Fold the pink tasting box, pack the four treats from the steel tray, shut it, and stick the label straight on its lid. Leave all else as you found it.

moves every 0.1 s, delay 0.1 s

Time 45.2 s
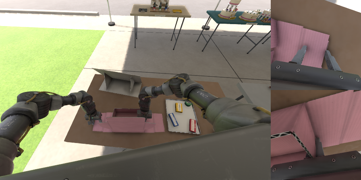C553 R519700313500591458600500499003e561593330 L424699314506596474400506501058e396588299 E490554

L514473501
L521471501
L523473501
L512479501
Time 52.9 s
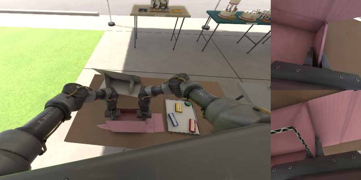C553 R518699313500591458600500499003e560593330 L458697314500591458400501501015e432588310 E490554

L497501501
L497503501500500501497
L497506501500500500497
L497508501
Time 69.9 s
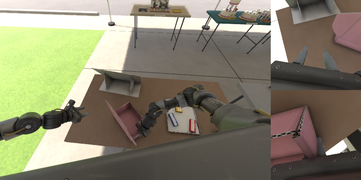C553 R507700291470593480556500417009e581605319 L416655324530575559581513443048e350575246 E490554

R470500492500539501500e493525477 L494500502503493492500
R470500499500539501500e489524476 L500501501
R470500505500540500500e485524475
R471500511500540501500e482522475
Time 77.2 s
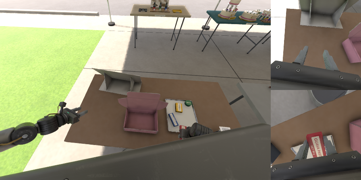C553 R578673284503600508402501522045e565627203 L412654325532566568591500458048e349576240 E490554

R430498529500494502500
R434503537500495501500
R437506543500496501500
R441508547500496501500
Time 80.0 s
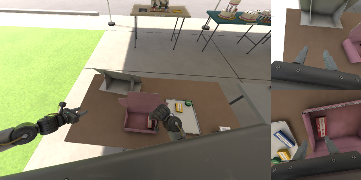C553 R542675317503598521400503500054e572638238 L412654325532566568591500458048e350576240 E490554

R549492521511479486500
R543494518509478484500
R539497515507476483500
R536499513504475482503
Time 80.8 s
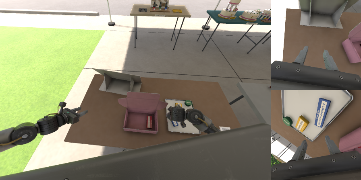C553 R574672329523586546435549441057e618622256 L412654325531567568591500458048e349576240 E490554

R519508501493468478500
R517509500491467478500
R515510498489467479500
R512510497488467479500
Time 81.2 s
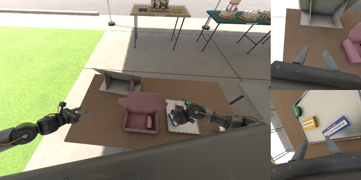C553 R582675329528583549485554417057e631607276 L412654325532567568591500458048e349576240 E490554

R510510496487466479500
R508510495487464480500e498469543
R506509493486464482500e498466543
R505508492485463483500e498469535
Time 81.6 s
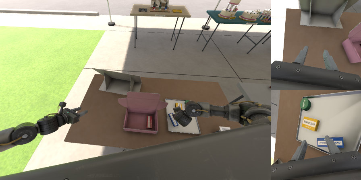C553 R586679328527583549541536416057e631596291 L412654325532566568591500458048e349576240 E490554

R502508491484463485500e499474524
R501507490484464488503e501477518
R499504489484463490500
R497502489485462492500
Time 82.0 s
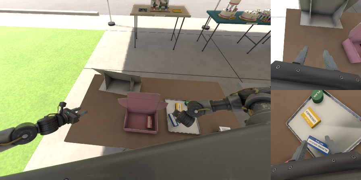C553 R587682324521588542583507445060e631585303 L412654325532567568591500458048e349576240 E490554

R495500489486462495500
R494498489486462498500
R493495489487463502500
R493492490489466504500
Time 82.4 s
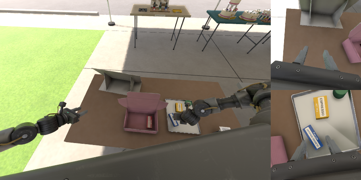C553 R584681319504595530600496503060e636575303 L412654325532566568591500458048e349576240 E490554

R495494493493478504500
R498497497497491502500
hold
R500500501500500500500
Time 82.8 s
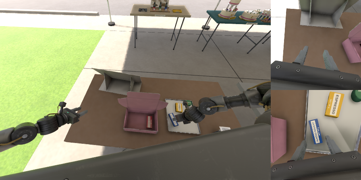C553 R583680317495597524597500523060e639572301 L412654325532566568591500458048e349576240 E490554

R500504501
R500524503e492512505
R500543505500499500500e483524508
R500544504
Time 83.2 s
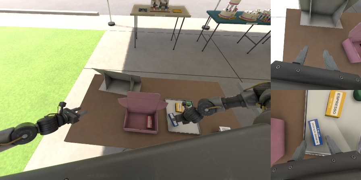C553 R583689319495597523597500523060e635577304 L412654325532566568591500458048e349576240 E490554

R500533501
R500521500
R500513499
R500507499
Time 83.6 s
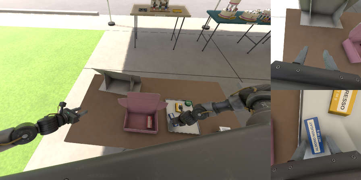C554 R583699319495597523597500523060e632583304 L412654325532567568591500458048e349576240 E490554

hold
hold
R500500500500500500476
hold
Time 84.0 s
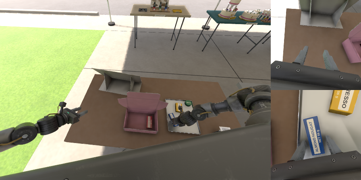C554 R583700319495597523597500523056e631584304 L412654325532567568591500458048e349576240 E490554

hold
hold
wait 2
R500495500
R500488500
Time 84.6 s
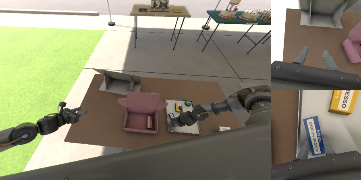C553 R583700319495597523597500523040e631584304 L412654325532567568591500458048e349576240 E490554

R500477501
R501467498500501500500
R504455488500505500500
R504448479500510500500e519471491
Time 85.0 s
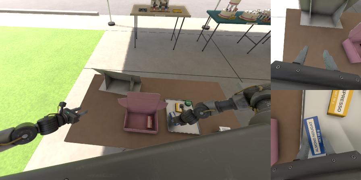C554 R583691318495597524597500523040e635579303 L412654325532567568591500458048e349576240 E490554

R484455479499512500500
R461469485499511500500e470507533
R443483493499509499500e440524555
R435491499500508499500e412526567
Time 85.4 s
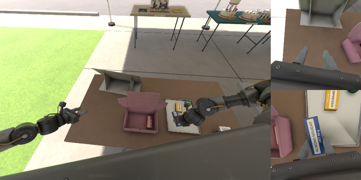C553 R576674311498597524600500509040e634573307 L412654325531566568591500458048e348576241 E490554

R431497503500507499500e391520566
R429500504500506499500e381509556
R429503504500506499500e382499541
R429506504501505499500e389493526
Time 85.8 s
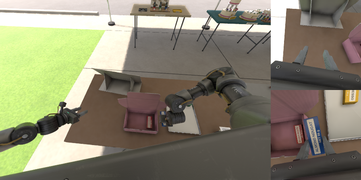C554 R546672311500597523600500498040e585580333 L412654324531567568591500458048e349576240 E490554

R430507505501504499500e408497510
R429508506500504500500e428506497
R448514504e458514491
R475523501e485519490
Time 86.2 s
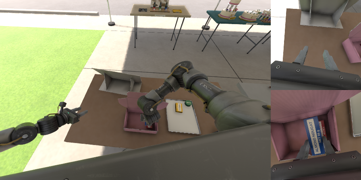C553 R518675314503597523600499491040e555582335 L412654325532567568591500458048e349576240 E490554

R495529500501500501500
R502531500
R503531500
R501530500
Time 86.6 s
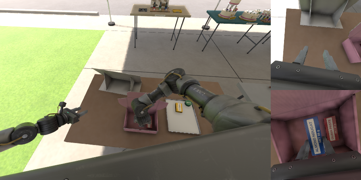C553 R514685314503597524600499491040e554588332 L412654325532567568591500458048e349576240 E490554

R500527500
R500523500
R501517499
R501512500500500500510
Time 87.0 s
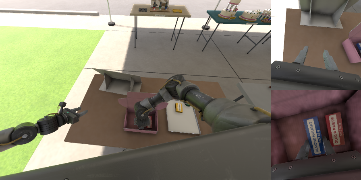C553 R515698314503597524600499491040e557596327 L412654325532567568591500458048e349576240 E490554

R500507500500500500509
hold
hold
hold
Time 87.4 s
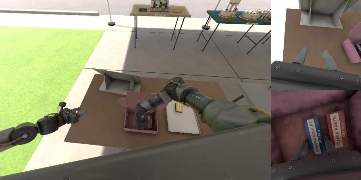C553 R515700314503597524600499491049e556597327 L412654325532567568591500458048e349576240 E490554

hold
hold
R501497500
R500484499
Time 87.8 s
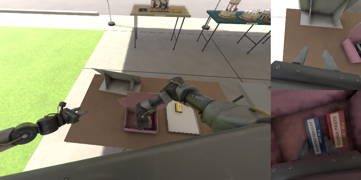C553 R515700314503597524600499491049e556597327 L412654325532567568591500458048e349576240 E490554

R500467500e499481512
R499448500e495470517
R504440500500500500503e492461520
R527454501500501500500e512465519
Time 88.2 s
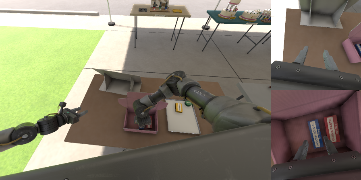C553 R515685314502597524600500491049e556590331 L412654325532567568591500458048e349576240 E490554

R554473503500501499504
R570486505501502499500
R573489505501502499503
R572490506
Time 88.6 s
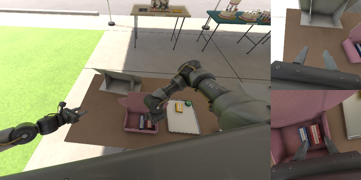C553 R536673315503597525599500489056e570579336 L412654325532566568591500458048e349576240 E490554

R570490507501501500503
R569491509502502500500e596478469
R569492511502502499504
R569494515502502499500
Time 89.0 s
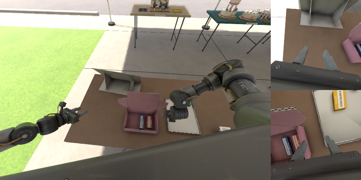C553 R565669318504596527599500487063e606572329 L412654325532566568591500458048e349576240 E490554

R569498519502502500506
R565504526503502500500
R557511534503502500507
R537523545504503500500e508500490
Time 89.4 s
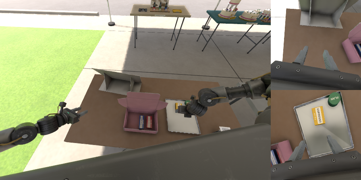C553 R594671330506595530599499483076e640563303 L412654325531566568591500458048e348576240 E490554

R516530549504503500500
R503523536
hold
hold
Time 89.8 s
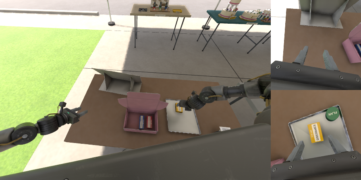C554 R599679343507594533598500481076e637566306 L412654324532567568591500458048e349576239 E490554

hold
hold
hold
R499501502
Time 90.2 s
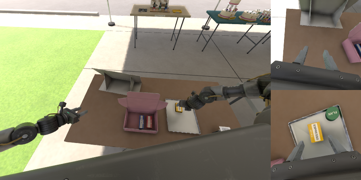C553 R599679343507594533598500481076e637566307 L412654325532566568591500458048e349576240 E490554

R499501501
R499500500
hold
hold
